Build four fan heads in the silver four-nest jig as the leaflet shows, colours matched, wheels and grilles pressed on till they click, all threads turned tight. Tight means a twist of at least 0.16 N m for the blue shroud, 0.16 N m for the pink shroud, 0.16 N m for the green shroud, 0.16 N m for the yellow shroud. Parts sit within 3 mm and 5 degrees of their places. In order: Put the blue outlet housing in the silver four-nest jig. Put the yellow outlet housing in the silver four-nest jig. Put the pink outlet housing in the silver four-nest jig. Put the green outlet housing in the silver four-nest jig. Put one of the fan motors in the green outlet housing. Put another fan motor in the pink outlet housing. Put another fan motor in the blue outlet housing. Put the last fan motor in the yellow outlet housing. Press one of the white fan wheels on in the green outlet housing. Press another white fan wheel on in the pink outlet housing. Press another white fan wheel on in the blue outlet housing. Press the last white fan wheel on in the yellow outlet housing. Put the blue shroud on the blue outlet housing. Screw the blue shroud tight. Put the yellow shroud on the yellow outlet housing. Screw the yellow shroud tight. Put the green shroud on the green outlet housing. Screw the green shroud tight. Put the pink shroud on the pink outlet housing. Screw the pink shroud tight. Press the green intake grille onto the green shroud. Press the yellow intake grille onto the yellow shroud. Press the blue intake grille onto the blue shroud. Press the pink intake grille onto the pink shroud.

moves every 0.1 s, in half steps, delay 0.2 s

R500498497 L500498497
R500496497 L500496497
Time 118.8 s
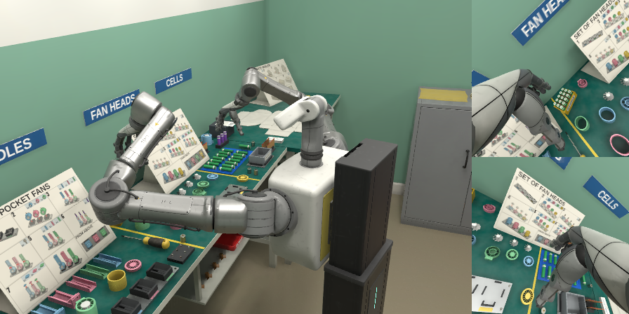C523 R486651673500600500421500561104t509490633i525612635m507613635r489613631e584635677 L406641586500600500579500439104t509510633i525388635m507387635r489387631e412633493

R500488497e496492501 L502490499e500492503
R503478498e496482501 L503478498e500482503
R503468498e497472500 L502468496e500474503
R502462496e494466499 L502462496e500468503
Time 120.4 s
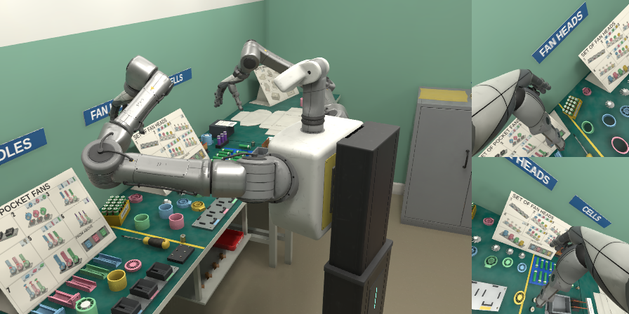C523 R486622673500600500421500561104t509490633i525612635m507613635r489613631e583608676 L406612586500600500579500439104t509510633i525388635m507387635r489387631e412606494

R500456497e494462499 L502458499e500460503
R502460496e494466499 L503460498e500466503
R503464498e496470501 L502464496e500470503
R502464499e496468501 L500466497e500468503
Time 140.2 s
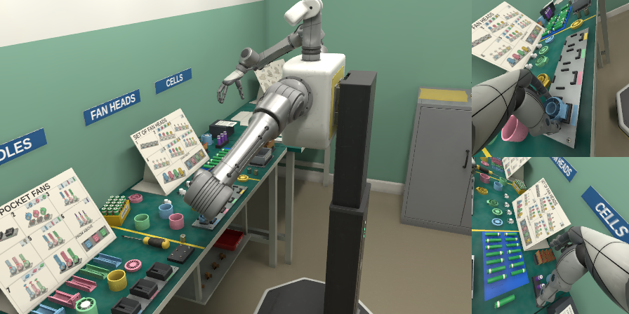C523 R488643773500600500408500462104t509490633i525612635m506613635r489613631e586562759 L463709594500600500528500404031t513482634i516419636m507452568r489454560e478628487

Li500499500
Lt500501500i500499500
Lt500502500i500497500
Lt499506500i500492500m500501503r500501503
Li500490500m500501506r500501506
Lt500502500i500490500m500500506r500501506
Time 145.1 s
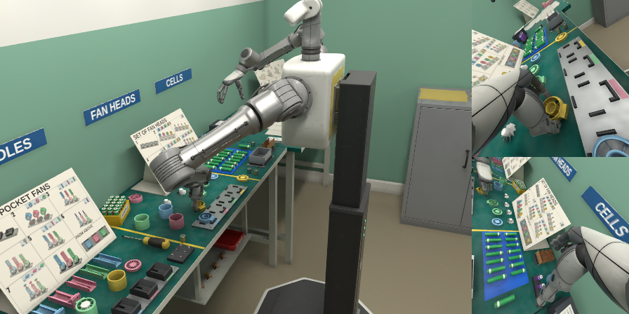C523 R488643773500600500408500462104t509490633i525612635m506613635r489613631e586562759 L453711621500600500485500401030t513481633i516416635m507453578r489457569e451623517

L508446504500492500500t501483497i502518497m500500497r500500497
L522428516500486500500t501483497m500500497r500500497
L539430531500482500500t501482497m500500497r500499497
L555446546500480500500t501482497i501517497m500500497r500499497
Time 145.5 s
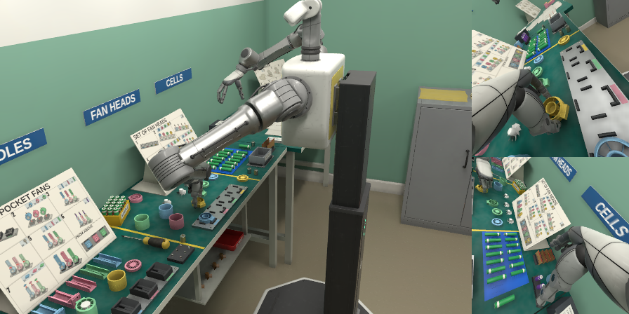C523 R488643773500600500408500462104t509490633i525612635m506613635r489613631e586562759 L454703622500600500489500401030t513481634i517418635m507453574r489457566e451621515

L567464557500480500500t501483497m500500497r500499497e509560544
L572480563500480500500t501483497m500500497r500499498e512572561
L576492565500480500500t501482497m500499497e519580574
L576500565501480502500t501482497r500498499e528584579
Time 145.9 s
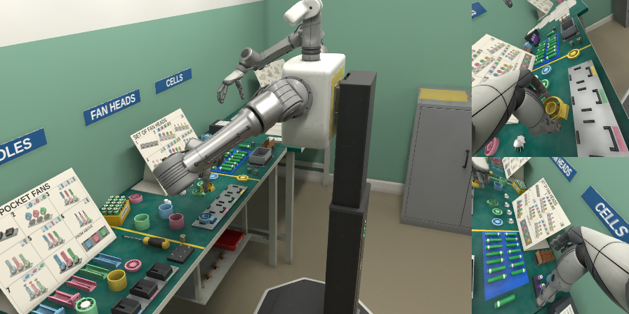C523 R489643773500600500408500462104t509490633i525612635m506613635r489613631e586562759 L464693631500600500502500400030t513481634i516418635m507453571r489456562e453629520

L573512562501480502500t501482497e538584582
L570526558500480500500t501483497e545580579
L557536544500482500500t501483497e548566562
L534544524501488502500t501482497
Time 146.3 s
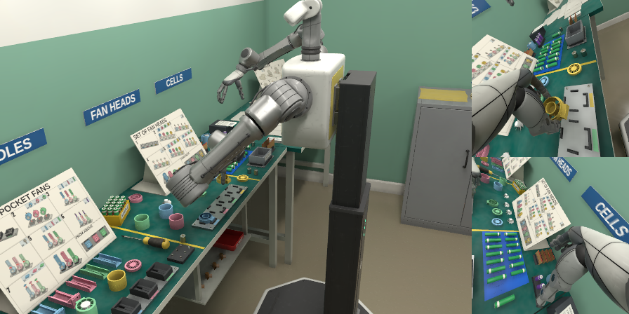C523 R488643773500600500408500462104t509490633i525612635m506613635r489613631e586562759 L480693646501600500518500402030t513481634i516418635m507452568r489454561e459647536

L515536509501494502500t501482497
L504518499t501482497
Lt501482497
Lt501482497
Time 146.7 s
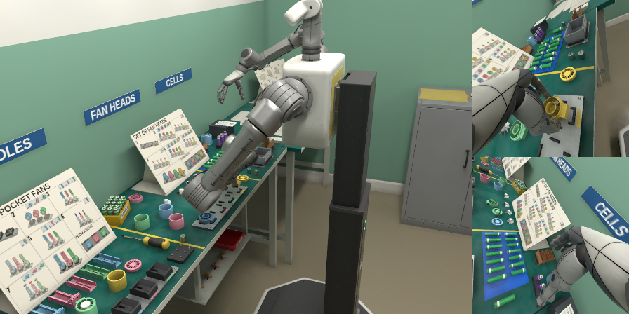C523 R489643773500600500408500462104t509490633i525612635m506613635r489613631e586562759 L488702653500600500528500404030t513481634i516418635m507452568r489453560e467658544

L502498499t501482497
L500504500t501482497
L499514498500498500500t501482497
L499518498t501482497
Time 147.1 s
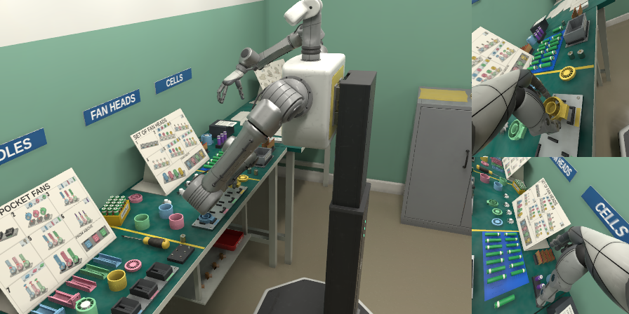C523 R488643773500600500408500462104t509490633i525612635m506613635r489613631e586562759 L488702653500600500528500404030t513481634i516418635m507452568r489453560e468658544

L500516500t501482497
L502514499t501482497
L500512497t501482497
L500510497t501482497
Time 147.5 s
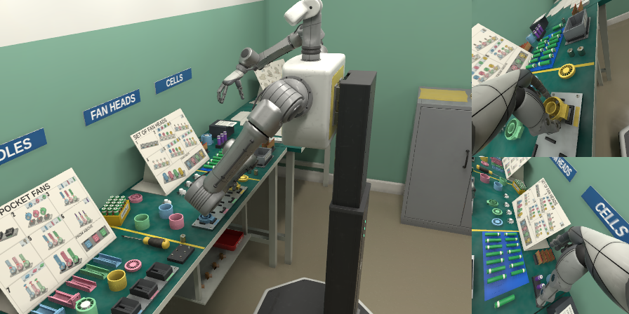C523 R488643773500600500408500462104t509490633i525612635m506613635r489613631e586562759 L488706653500600500528500404030t513481634i516418635m507452568r489453560e469659544

L500508497t500482497
L500506497t500482497
L500504497t500482497
Lt500482497
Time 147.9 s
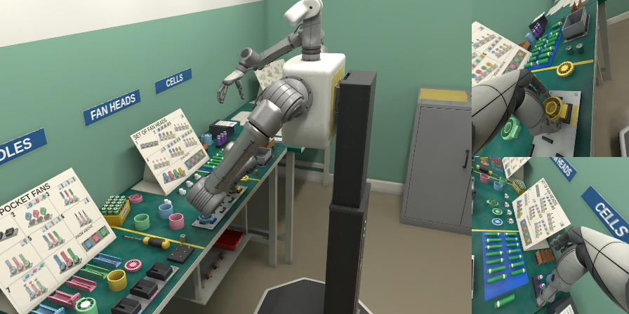C523 R489643773500600500408500462104t509490633i525612635m506613635r489613631e586562759 L488708653501600500528500404030t513481634i516418635m507452568r489453560e470660543

Lt500482497
Lt500482497
Lt500491499i501509499
Lt500499500i500501500
Lt500501500i500499500
hold
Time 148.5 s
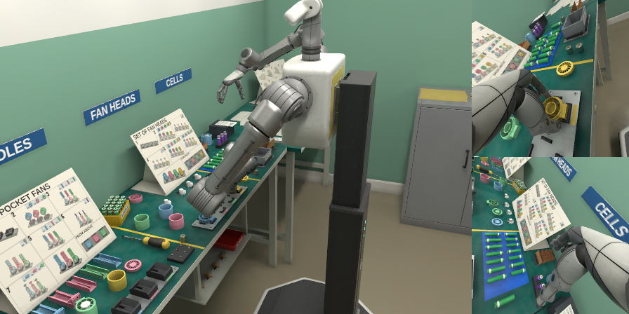C523 R488643773500600500408500462104t509490633i525612635m506613635r489613631e586562759 L488709653500600500528500404031t513482634i516418635m507452568r489453560e471660543

Lt500500499i500499500
Lt500501500i500498500
Lt499504500i500494500m500500501
Lt499506500i500491500m500501506r500502505
Lt499504500i500491500r500503507
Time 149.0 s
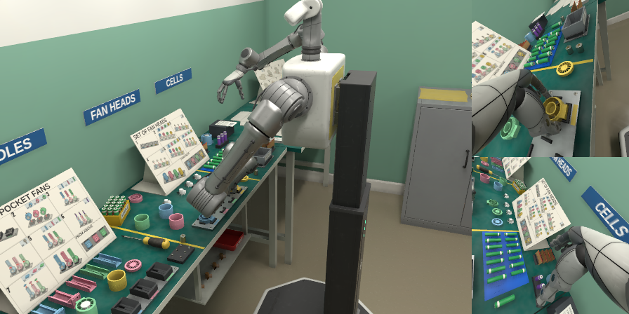C523 R488643773500600500408500462104t509490633i525612635m506613635r489613631e586562759 L488709653500600500528500404034t513484634i516417635m507452568r489453560e471660543

Li501493500m500500507r500503507
Lm500500506r500501505
Lt500499500m500500505r500500504
L502498499
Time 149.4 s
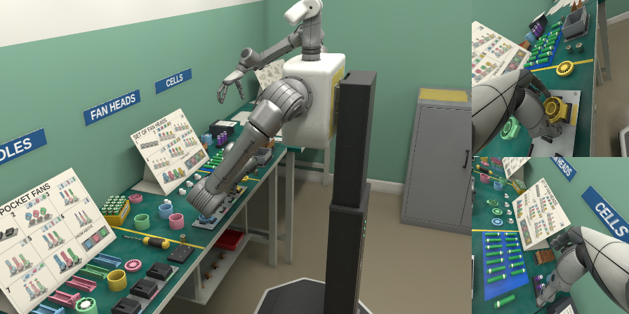C523 R488643773500600500408500462104t509490633i525612635m506613635r489613631e586562759 L488709653500600500528500404043t512490634i516408635m507453575r489456567e471660543

Li500500501
L502484499i500502500m500500501
L500462497i500503500
L500434497i500503500e470476513
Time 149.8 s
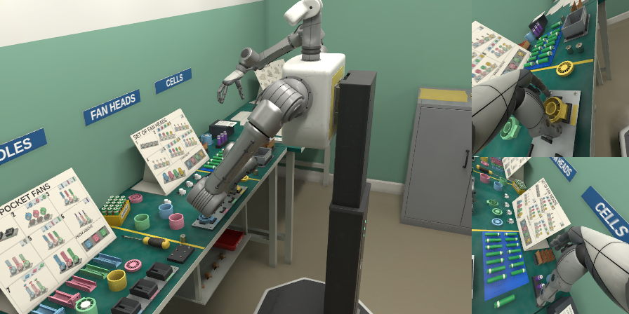C523 R488643773500600500408500462104t509490633i525612635m506613635r489613631e586562759 L488709653500600500528500404044t512489634i517406635m507453579r489456571e471660543

L500408497e459466522
L499390498e454458528
L494378499500502500500
L489376499500504500500
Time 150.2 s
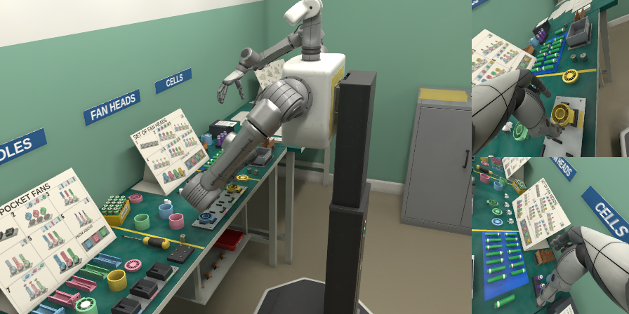C523 R488643773500600500408500462104t509490633i525612635m506613635r489613631e586562759 L488695653500600500529500404042t512489634i517409636m507453580r489456571e465656545

L482376499
L474378500497502500500
L464380500497504500500e438412528
L452384499e441404512
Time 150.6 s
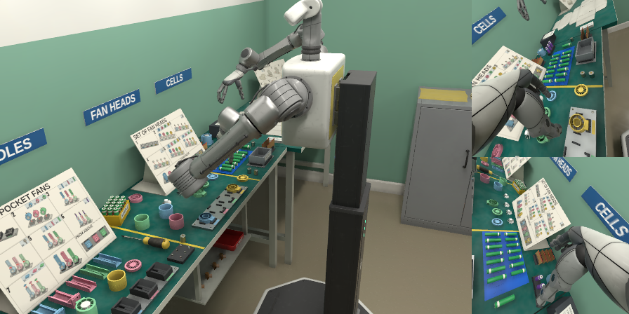C523 R488643773500600500408500462104t509490633i525612635m506613635r489613631e586562759 L485669653500600501527501404041t512489634i517409636m507453580r489456571e454645552

L438390498500502500500
L425400497500502500500
L415412497500504500500
L405424495
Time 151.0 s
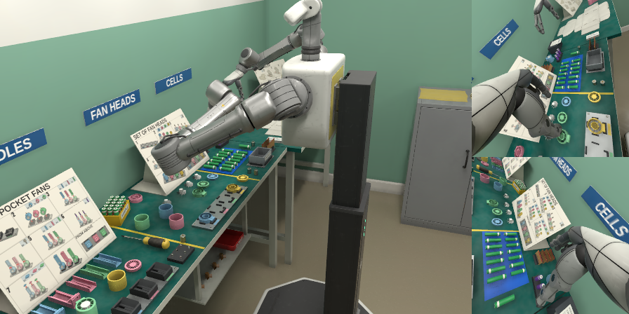C523 R488643773500600500408500462104t509490633i525612635m506613635r489613631e586562759 L474645654500600500525500403041t512489634i517409636m507453580r489456571e443625555

L395436492500502500500
L388450493
L384462491501502502500
L382474487501502502500
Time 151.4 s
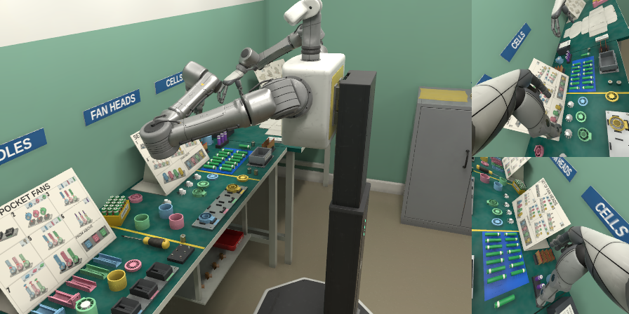C523 R488643773500600500408500462104t509490633i525612635m506613635r489613631e586562759 L453628653501600499523499403041t512489634i517409636m507453580r489456571e437609549

L379484484501502502500
L380498482501502502500
L381510480501502502500
L385528478501502502500
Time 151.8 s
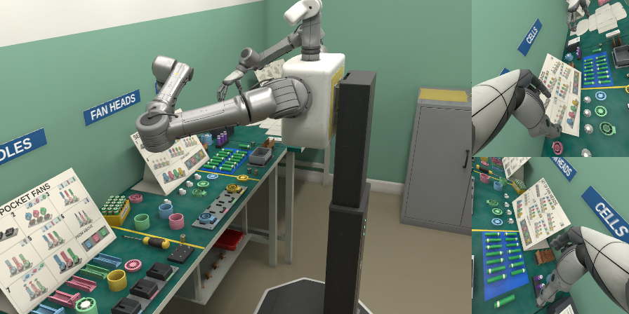C523 R488643773500600500408500462104t509490633i525612635m506613635r489613631e586562759 L427622651501600499521499402041t512489634i517409636m507453580r489456571e436602544

L392546475
L404564473501502502500
L418584475
L437600478500502503500
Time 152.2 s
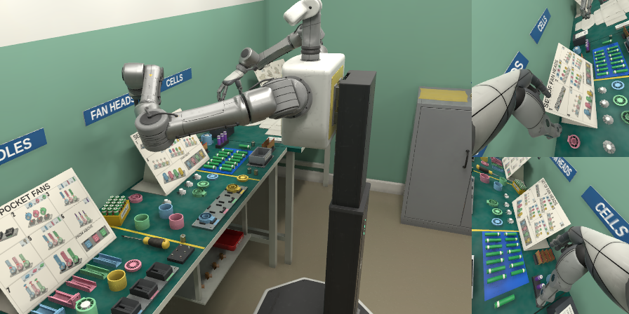C523 R488643773500600500408500462104t509490633i525612635m506613635r489613631e586562759 L401627647501600500519500402041t512489634i517409636m507453580r489456571e436602544

L454612480
L468620484500502503500
L479622486500502503500
L489624489500502503500
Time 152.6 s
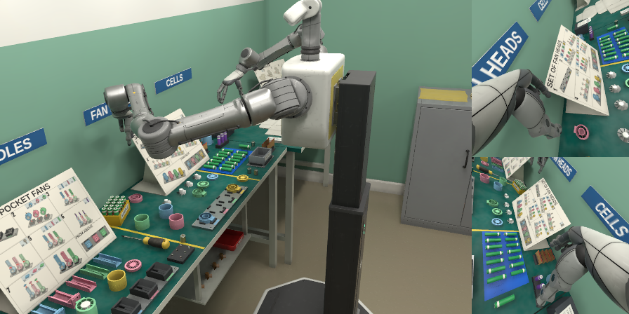C523 R488643773500600500408500462104t509490633i525612635m506613635r489613631e586562759 L385651643501600500517500401041t512489634i517409636m507453580r489456571e438613548

L493626490500502503500
L498624494
L502620496501502502500
L503604498
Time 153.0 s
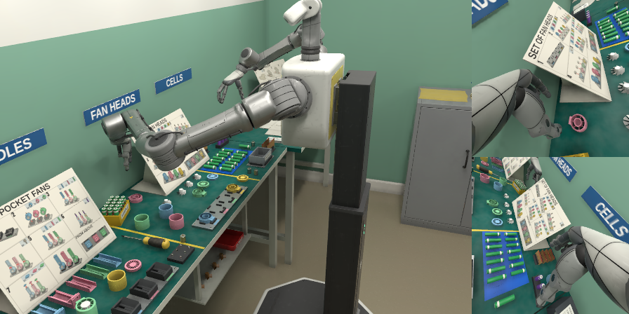C523 R488643773500600500408500462104t509490633i525612635m506613635r489613631e586562759 L381678641501600500515500401041t512489634i517409636m507453580r489456571e443625552

L506582498498502501500
L506550498
L506522498
hold
